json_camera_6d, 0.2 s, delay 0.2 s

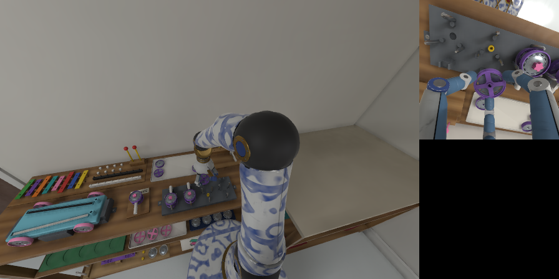R -27 193 696, -1 75 66, -100 -1 0, 50, tips 0 -32 147, 29 17 147, -29 17 146. Base. Camera 1486, 0 -75 -66
{"arm": {"position": [-0.027, 0.193, 0.696], "rotation": [-0.010, 0.661, -0.750, -1.000, -0.013, 0.002], "gripper": 0.050, "thumb": [0.000, -0.032, 0.147], "index": [0.029, 0.017, 0.147], "middle": [-0.029, 0.017, 0.146]}, "base": [0.000, 0.000, 0.000]}

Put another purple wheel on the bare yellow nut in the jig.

{"arm": {"position": [-0.017, 0.221, 0.675], "rotation": [0.130, 0.649, -0.750, -0.992, 0.082, -0.100], "gripper": 0.035, "thumb": [0.000, -0.023, 0.144], "index": [0.018, 0.010, 0.143], "middle": [-0.018, 0.012, 0.143]}, "base": [0.000, 0.000, 0.000]}
